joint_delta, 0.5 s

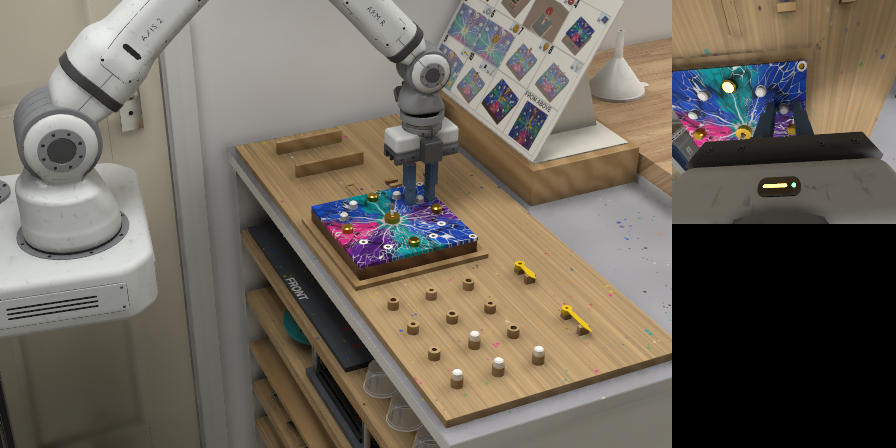R joints -4 41 99 0 41 85, 615 39 62, -1 0 -100, 99 16 -1, 24. Torso joints 555. Base. Camera 115 -1494 952, 20 84 -51, 97 -24 -2

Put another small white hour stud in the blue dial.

R523479503500518477500 B500500500
